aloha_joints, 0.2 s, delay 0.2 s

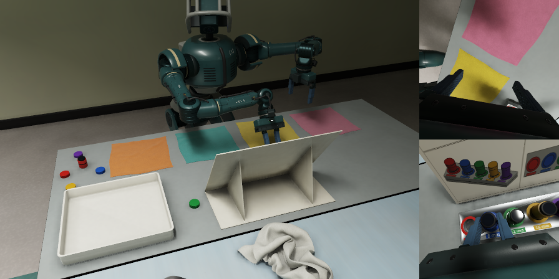R joints 78 15 -84 92 44 -93 89, 554 -31 76, 55 -14 -82, -25 -97 0, 33. L joints 97 59 -81 115 -80 102 -33, 399 250 170, -1 0 -100, 100 0 -1, 110. Torso joints 255. Base. Camera 1371 -813 807, -73 43 -53, 52 85 -2
[1.691, 1.033, -1.420, 2.009, -1.401, 1.780, -0.577, 1.00, 1.369, 0.256, -1.461, 1.607, 0.767, -1.631, 1.546, 0.30, 0.255, 0.000, 0.000, 0.000]

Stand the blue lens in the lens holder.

[1.692, 1.033, -1.420, 2.009, -1.401, 1.780, -0.577, 1.00, 1.344, 0.256, -1.475, 1.599, 0.742, -1.610, 1.553, 0.01, 0.255, 0.000, 0.000, 0.000]
